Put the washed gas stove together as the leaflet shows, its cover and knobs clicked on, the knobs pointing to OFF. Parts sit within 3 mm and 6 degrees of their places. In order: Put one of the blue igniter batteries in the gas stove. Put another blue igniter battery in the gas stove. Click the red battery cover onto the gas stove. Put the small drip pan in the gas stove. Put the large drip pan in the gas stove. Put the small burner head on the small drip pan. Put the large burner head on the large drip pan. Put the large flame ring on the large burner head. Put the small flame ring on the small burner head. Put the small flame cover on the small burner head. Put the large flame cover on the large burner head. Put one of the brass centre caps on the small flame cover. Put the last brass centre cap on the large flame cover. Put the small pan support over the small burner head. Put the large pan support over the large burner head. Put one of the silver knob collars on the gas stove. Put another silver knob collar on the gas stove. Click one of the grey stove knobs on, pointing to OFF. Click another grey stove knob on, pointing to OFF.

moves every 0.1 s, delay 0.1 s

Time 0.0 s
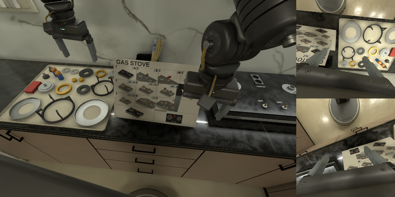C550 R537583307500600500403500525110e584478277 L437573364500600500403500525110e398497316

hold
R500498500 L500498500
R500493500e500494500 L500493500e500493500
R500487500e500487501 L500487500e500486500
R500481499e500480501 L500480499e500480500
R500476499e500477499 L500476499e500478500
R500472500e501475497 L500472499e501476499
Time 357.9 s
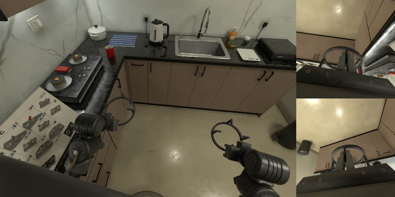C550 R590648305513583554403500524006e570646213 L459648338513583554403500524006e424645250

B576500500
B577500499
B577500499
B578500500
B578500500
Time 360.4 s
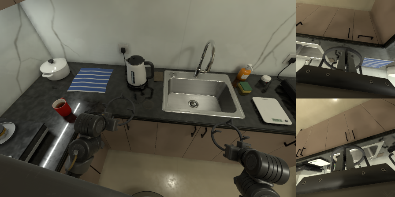C550 R590648305513583554403500524006e570646212 L459648338513583554403500524006e424645249

B534500500
B529500500
B525500500
B521500500
B517500500
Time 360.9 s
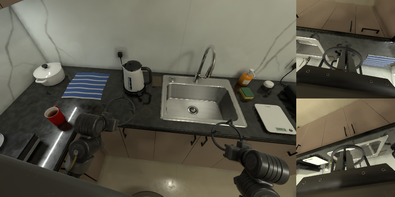C550 R590648305513583554403500524006e569646211 L459648338513583554403500524006e424645248

B513500500
B509500500
hold
B501500503
B500500509
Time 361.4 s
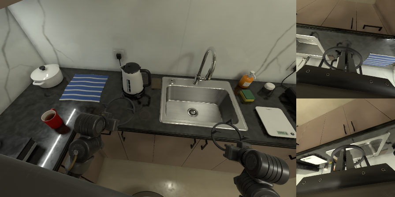C550 R590648305513583554403500524006e570646212 L459648338513583554403500524006e424645249

B500500518
B500500527
R499499501 B500500535
B500500543
R499498500 L498498499 B500500550
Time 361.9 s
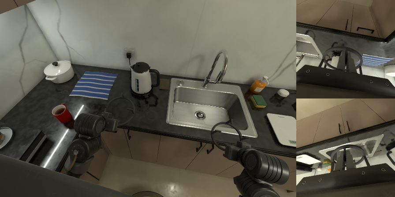C550 R590648305513583554403499524006e570646212 L459648338513583554403500524006e424645249

B500500556
B500500562
B500500569
B500500574
R499498500 B500500577
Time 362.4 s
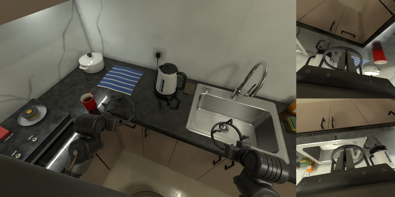C550 R590648305513583554403499524006e569646211 L458648338513583554403500524006e425645251

B500500581
B500500583
L499498499 B500500586
B500500586
B500500586
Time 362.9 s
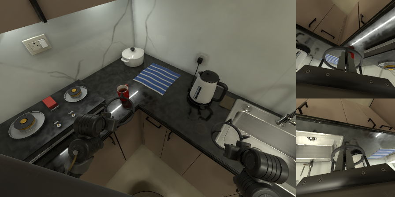C550 R590648305513583554403500524006e570646211 L458648338513583554403500524006e425645252

B500500585
B500500583
B500500580
R500499499 B500500577
B500500572
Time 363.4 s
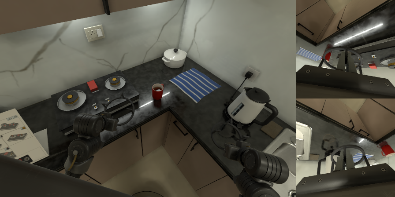C550 R590648305513583554403500524006e570646211 L458648338513583554403500524006e425645251

B500500567
L501498499 B500500562
B500500555
B500500548
B500500541
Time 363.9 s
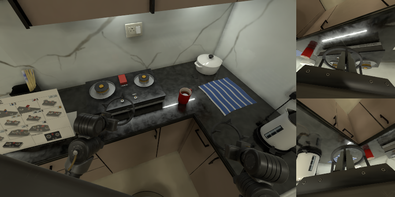C550 R590648305513583554403500524006e570646213 L458648338513583554403500524006e424645249

R501498498 B500500533
L501498500 B500500525
B500500516
R501499499 L502499500
hold
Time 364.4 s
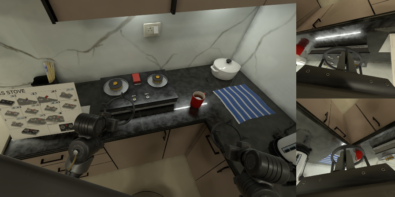C550 R590648305513583554403500524006e570646213 L459648338513583554403500524006e424645250

hold
hold
L499498499
hold
hold
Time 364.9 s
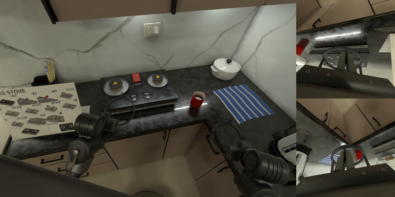C550 R590648305513583554403500524006e570646213 L459648338513583554403500524006e424645250

hold
L495498514501502500500
L489498532501504501500
L485499549502506501500e541502540
L481499558501506502500e545497550
R500499500 L480499562497507503500e536489563
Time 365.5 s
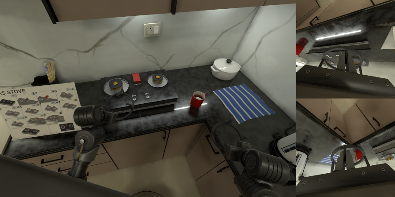C550 R590648305513583554403500524006e570646213 L455648349516583553405499530006e434646259

L478499562494507504500e518481570
L477499562492508503500e511475572
L477499561493508503500e508471568
L479498561494508503500e507467563
L480497559496507502500
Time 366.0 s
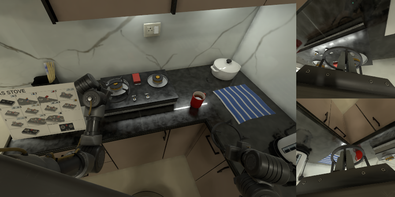C550 R590648305513583554403500524006e570646212 L444649381518590539410499543006e445636294

L483496552497506502500
L485497544499506501500
L489502530500504501500
L493507518500503500500
L497506507
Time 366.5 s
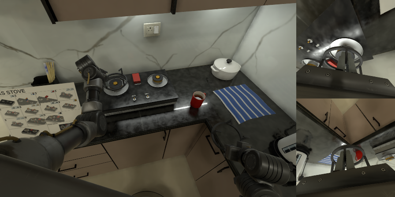C550 R590648305513583554403500524006e570646212 L436651407518594530415500553006e445617319

L499500502
hold
hold
hold
L499507499
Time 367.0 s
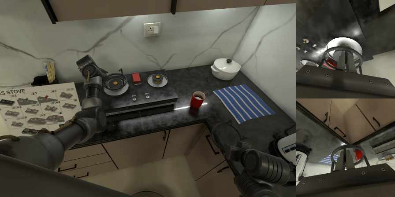C550 R590648305513583554403500524006e570646212 L435652408519594529416500554006e445616320

L499515499
L500518499
L499515499
L499513499
L500511499
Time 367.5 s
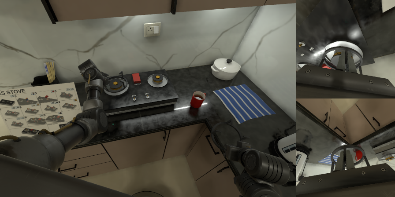C550 R590648305513583554403500524006e570646212 L435660408519594529416500554006e446618318

L501507499
L500504499
L500503499
L500503500
L500504500
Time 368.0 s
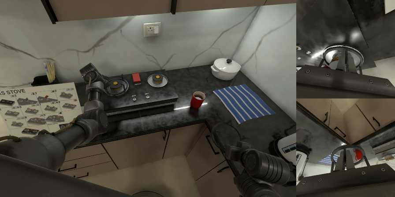C550 R590648305513583554403500524006e570646212 L435664408519594529416500554006e447618318

L500503500
hold
L500499499
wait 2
L500500499500500500526
hold
